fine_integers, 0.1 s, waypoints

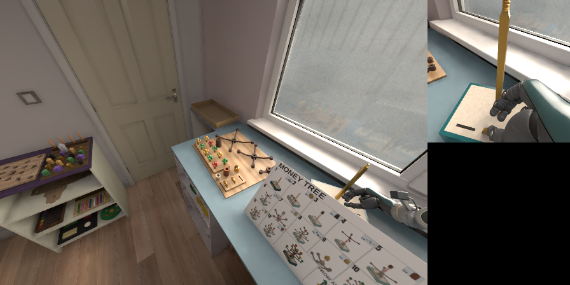R 607 -386 1006, 14 53 -84, 98 -20 3, 13, tips 16 33 124, 24 61 126, 6 61 125, -10 40 65, -22 39 58. Base. Head 19 38. Camera 135 22 1550, 75 26 -61, 33 -94 0
60660,-38640,100609,-21054,-17268,-6554,1287,1551,3280,12434,2377,6077,12570,618,6057,12525,-995,4042,6483,-2156,3907,5757,0,0,0,3347,6574

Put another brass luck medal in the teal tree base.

60721,-38000,111953,-21855,-16874,-6243,1367,1549,3293,12434,2303,6047,12579,615,6039,12518,-997,4030,6575,-2152,3909,5899,-28,0,-6,3347,6573
